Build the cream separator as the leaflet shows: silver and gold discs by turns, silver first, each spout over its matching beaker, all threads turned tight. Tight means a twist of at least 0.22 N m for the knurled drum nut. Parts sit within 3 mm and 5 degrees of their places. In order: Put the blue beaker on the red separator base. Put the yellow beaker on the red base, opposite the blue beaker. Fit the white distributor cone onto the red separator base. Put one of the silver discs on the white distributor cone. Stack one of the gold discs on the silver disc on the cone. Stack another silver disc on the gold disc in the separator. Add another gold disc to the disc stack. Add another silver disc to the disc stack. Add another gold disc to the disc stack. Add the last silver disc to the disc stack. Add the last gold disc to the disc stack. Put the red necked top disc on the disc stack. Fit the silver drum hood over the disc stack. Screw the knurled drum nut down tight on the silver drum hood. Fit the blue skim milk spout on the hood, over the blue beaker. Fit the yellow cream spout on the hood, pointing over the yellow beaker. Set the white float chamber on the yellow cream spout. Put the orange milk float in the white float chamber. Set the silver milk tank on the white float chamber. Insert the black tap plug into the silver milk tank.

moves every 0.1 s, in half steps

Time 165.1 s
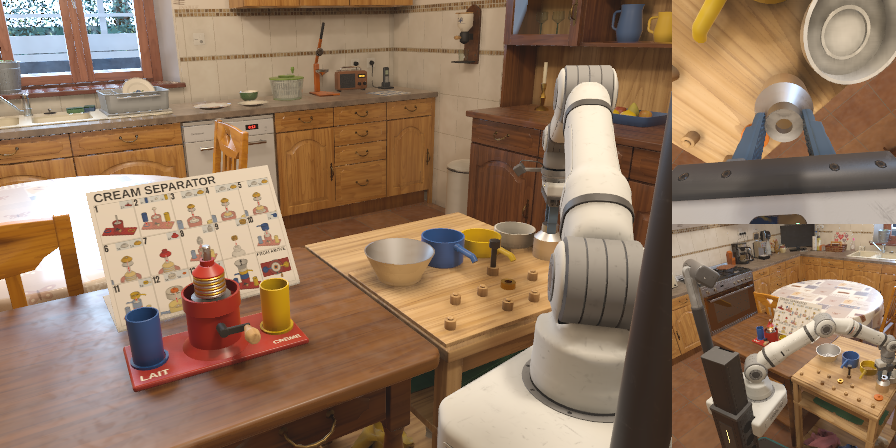C519 R633622585501600500522500598038e608526502

hold
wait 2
R498472499
R490444494498498501500
R468420484500494500500
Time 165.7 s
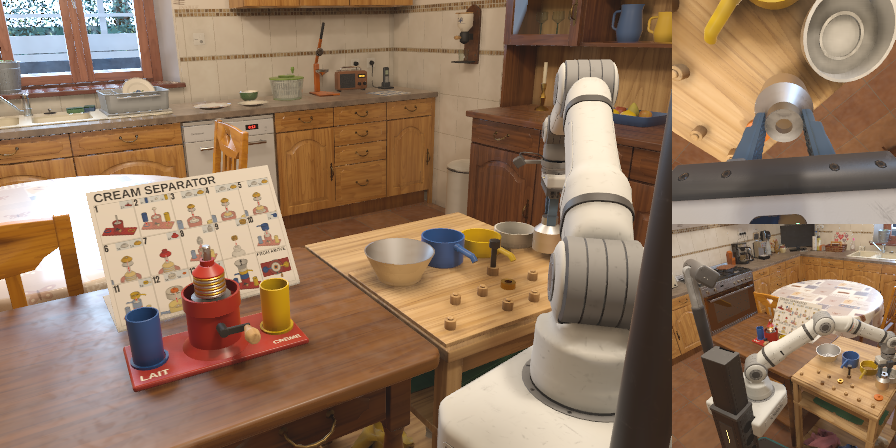C519 R631615584500600500521500598038e607524501

R444420470500490500500
R424428459500488500500
R412444452500486500500
R405458450500486500500
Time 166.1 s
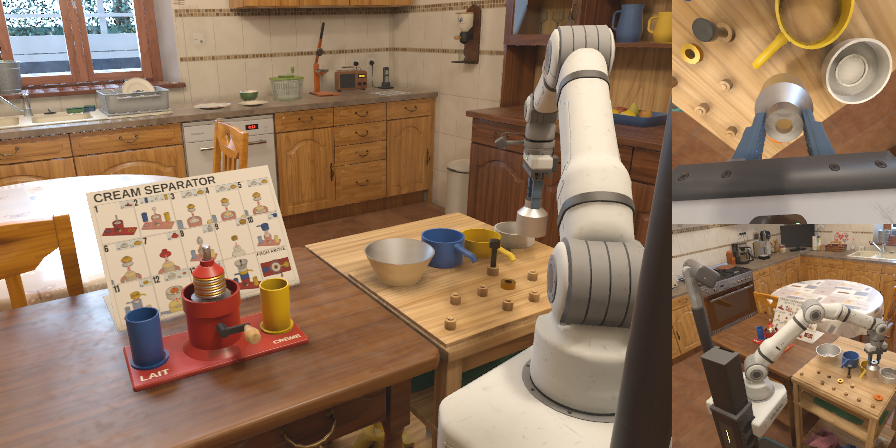C519 R615602576501600501512499599038e599510492

R402466449498486501500
R402472447498484501500
R400476447498484501500
R400476447500484500500
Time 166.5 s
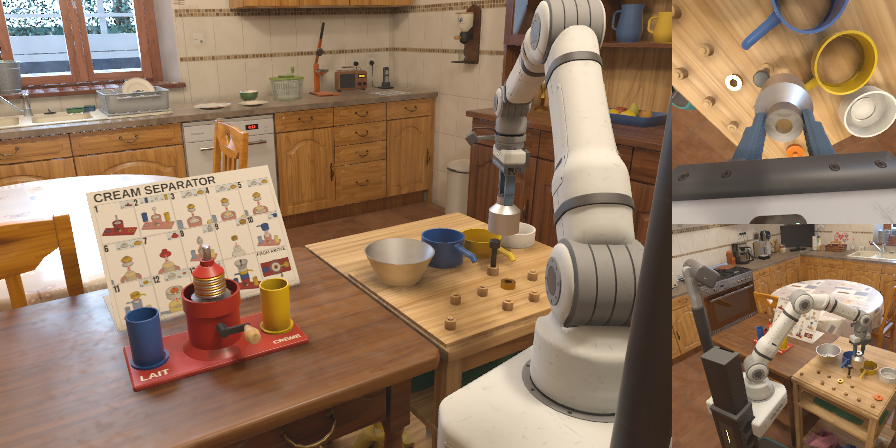C519 R594596565501600500501500600038e589499482

R400478447501484502500
R400478447501484502500
R400478447498486501500
R400478447498486501500
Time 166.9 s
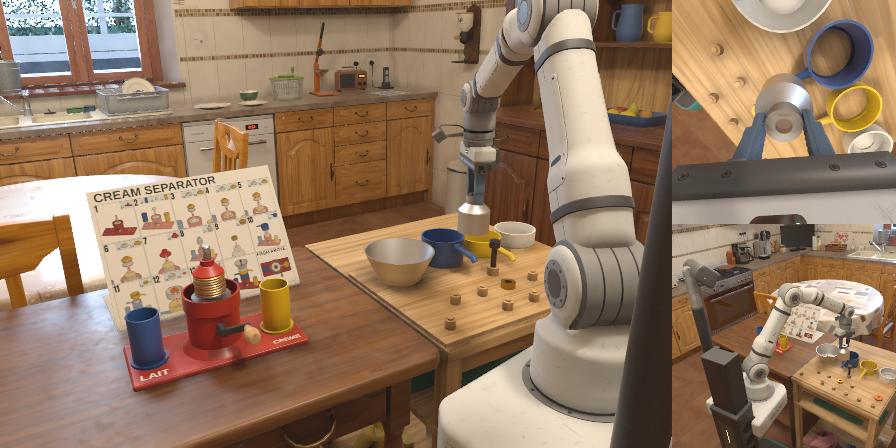C519 R574592555501600500491500600038e581492472

R400478447500484500500
R400478447500484500500
R400478447500484500500
R400478449499484502500
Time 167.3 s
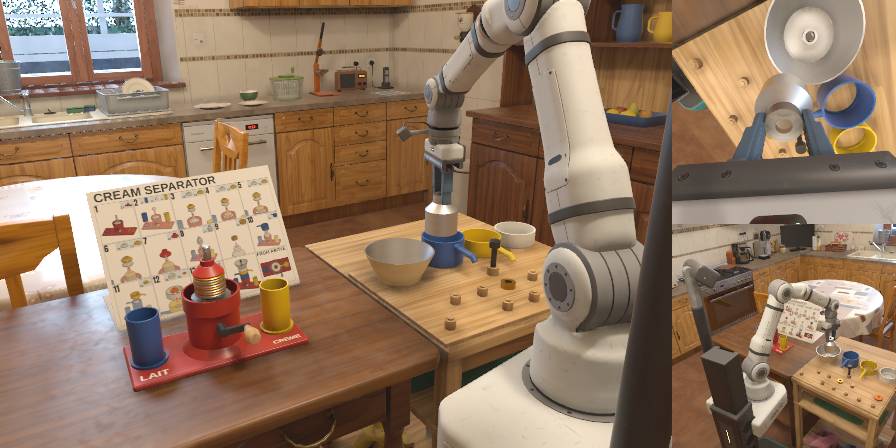C519 R553588544501600500479500598038e574488463

R400478449499484502500
R400478447500484500500
R400478447500484500500
R400478447500486500500
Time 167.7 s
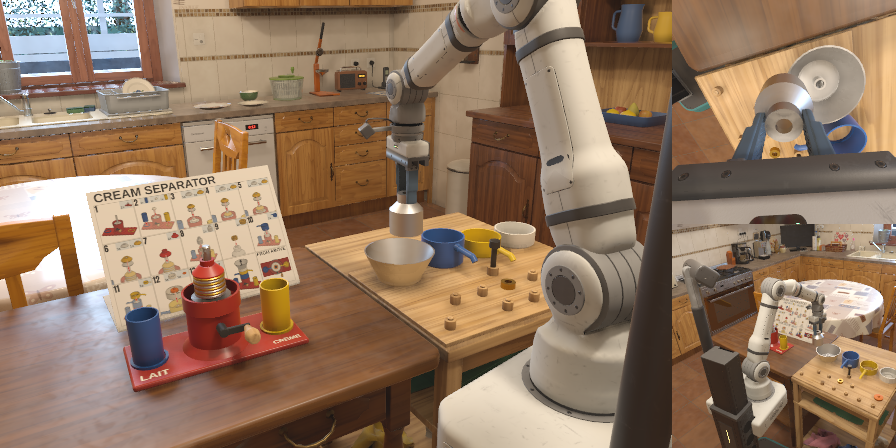C519 R532583533501600500468500595038e568486456

R400478449499486502500
R400478449499484502500
R400478449500484500500
R400478447500484500500
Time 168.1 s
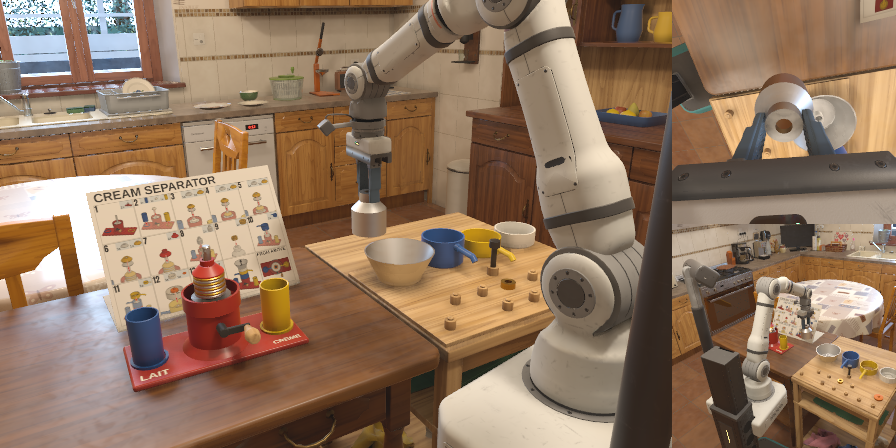C519 R511579523501600501458500591038e562485452

R400478447500484500500
R400478449498484501500
R400478449499484502500
R400478449501484502500
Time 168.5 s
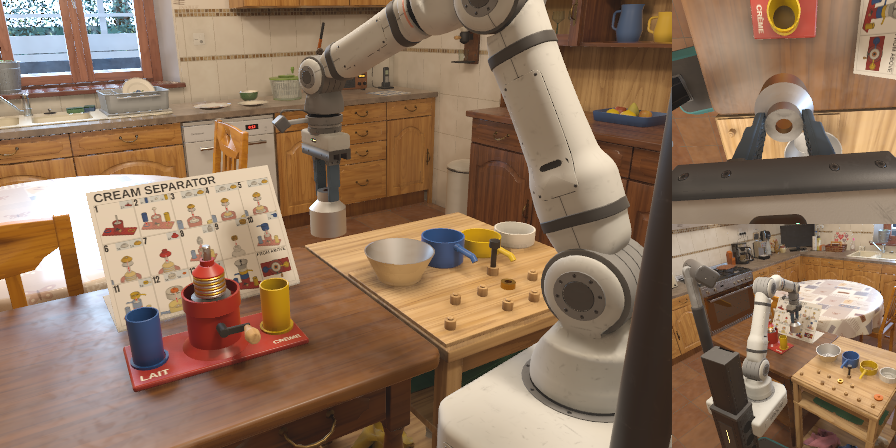C519 R493575513501600500449500586038e554487450

R400478447500486500500
R400478447500486500500
R398478448498484501500
R400478447499484502500
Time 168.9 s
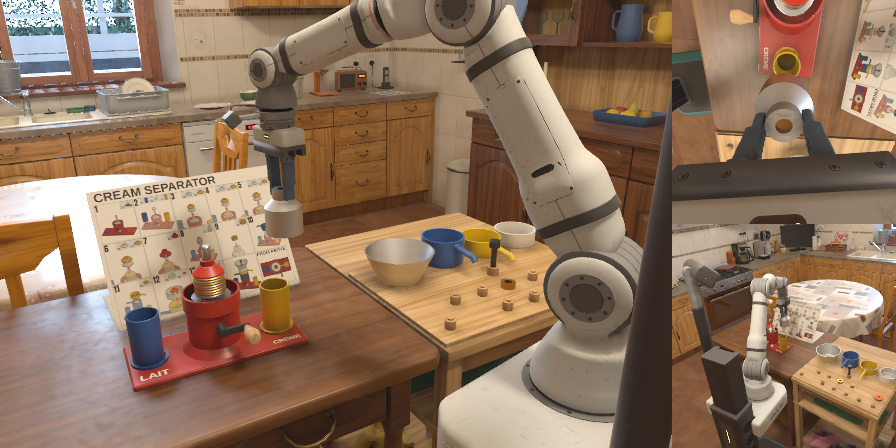C519 R472571503501600500440500580038e544490448

R400478449501484502500
R400478449501484502500
R400480449500484500500
R405486450500486500500
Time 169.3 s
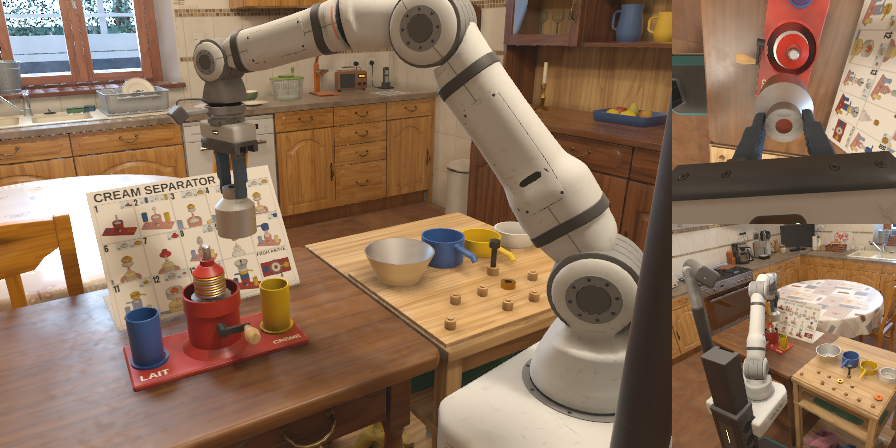C519 R448566491501600500430500572038e532497447

R415494456500488500500
R441510469499490502500
R468522482
R488518493
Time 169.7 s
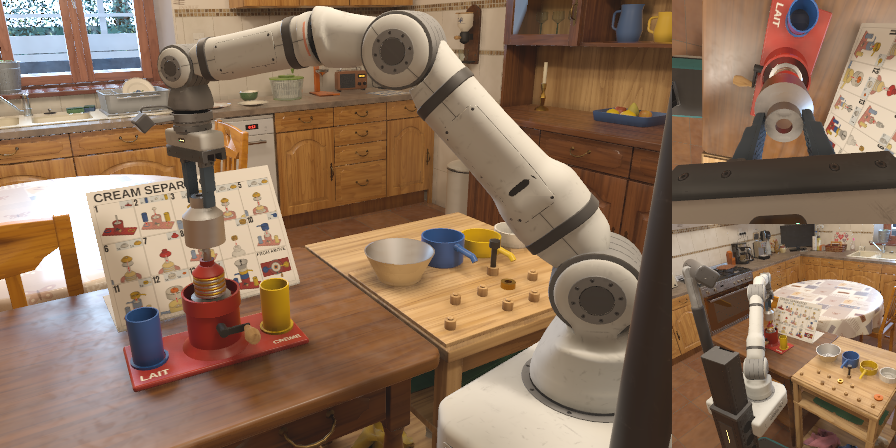C519 R437569485500600500426500568038e523503446

R498506499500500500500
hold
hold
hold
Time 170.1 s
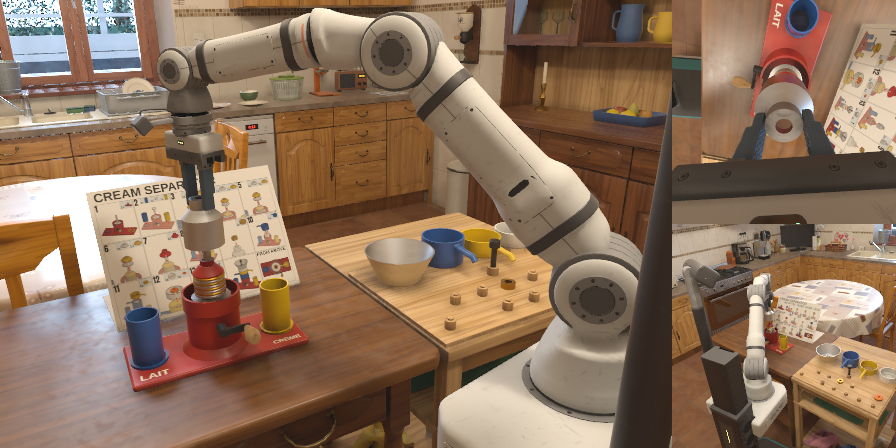C519 R437570485500600500426500568038e522504446

R501504502
R501512504
R501526504
R501538502
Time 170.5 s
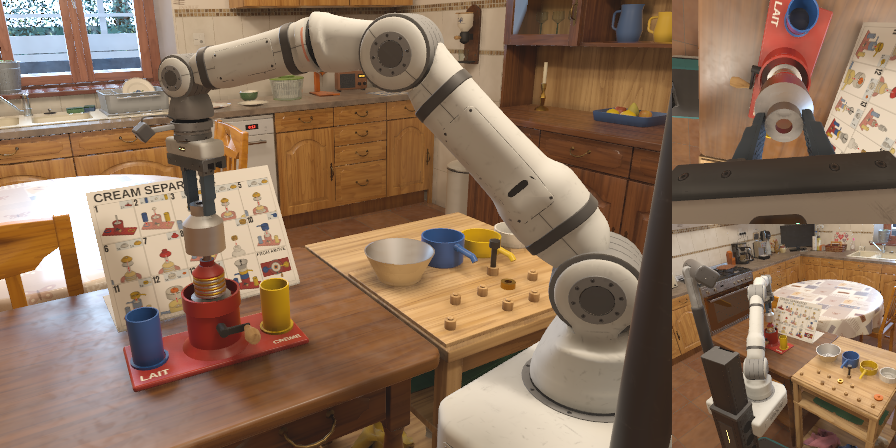C519 R437573486500600500426500568038e522504447

R502552499
R500560500
R500558500
R500548500
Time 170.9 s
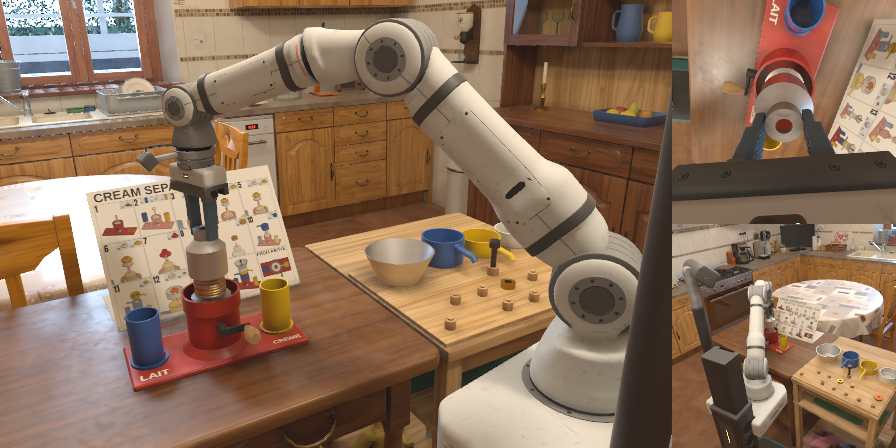C519 R437585486500600500426500568038e520506447

R501534498
R501522498
R500514500
R500514500
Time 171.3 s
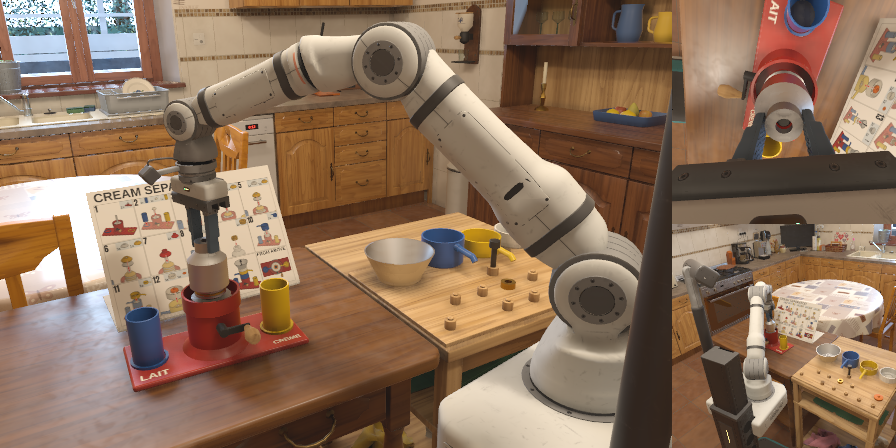C519 R437590486500600500426500568038e519507448

R502512499
R502512499
R500514500
R500520500
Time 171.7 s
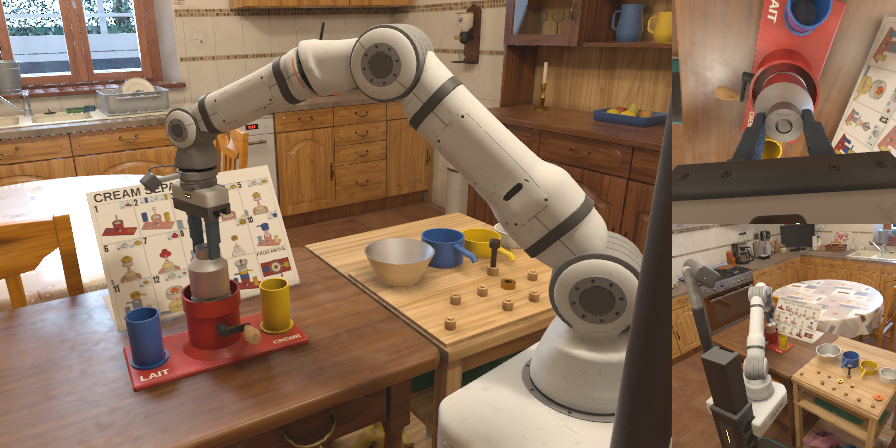C519 R437593486500600500426500568038e519507448

R500516500
R500510500
hold
hold
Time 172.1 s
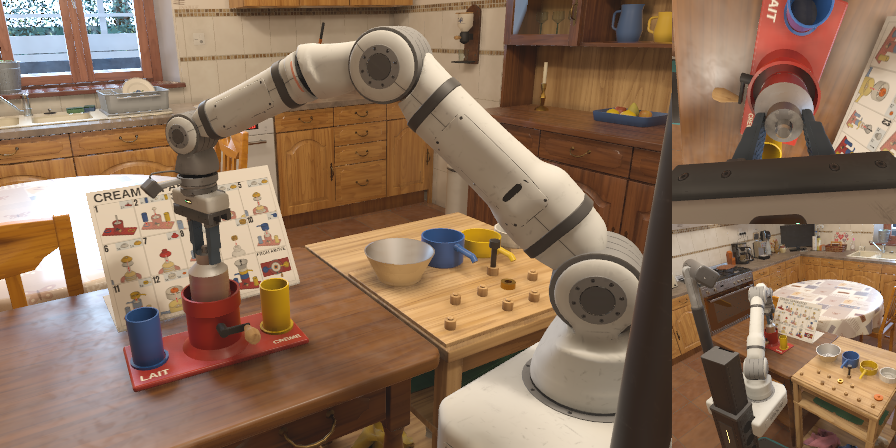C519 R437595486500600500426500568038e518508448

R500502500500500500510
hold
hold
hold
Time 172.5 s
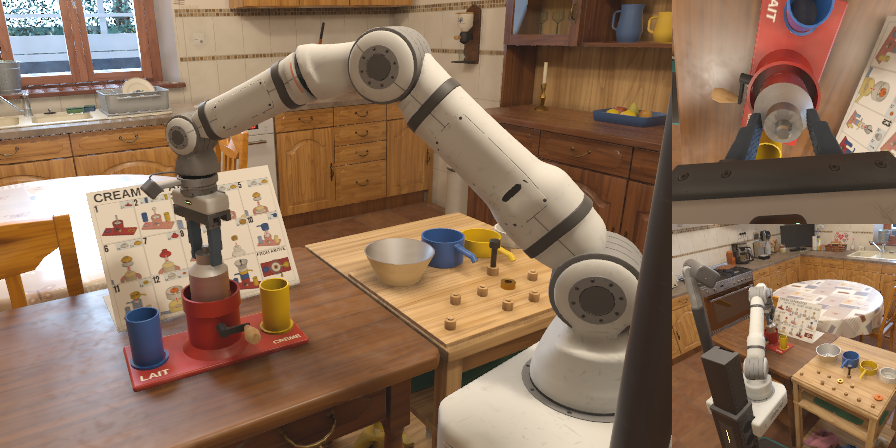C519 R437596486500600500426500568048e518508448

R502494499
R502470499
R511448503
R546454516500498500500
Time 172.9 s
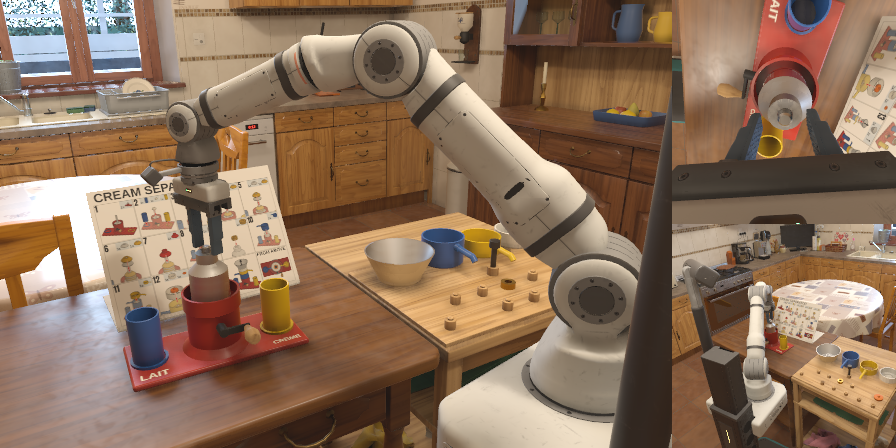C519 R439589486500600500426500567048e520506448

R583478530
R606504536500496500500
R608520538500496500497
R608528536
